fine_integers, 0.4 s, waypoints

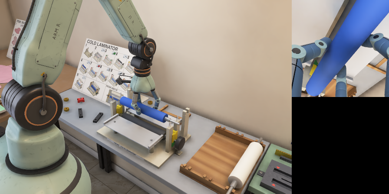R 363 -48 134, -1 -1 -100, 100 1 -1, 51, tips 0 -23 149, 32 21 146, -33 21 147. Base. Camera -254 -571 644, 67 55 -49, 63 -77 0
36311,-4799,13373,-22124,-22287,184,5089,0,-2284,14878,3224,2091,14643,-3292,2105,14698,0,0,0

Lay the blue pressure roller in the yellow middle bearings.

36259,-4877,10173,-22130,-22296,172,3591,0,-71,13845,2498,576,14257,-2495,553,14307,-4,-3,0
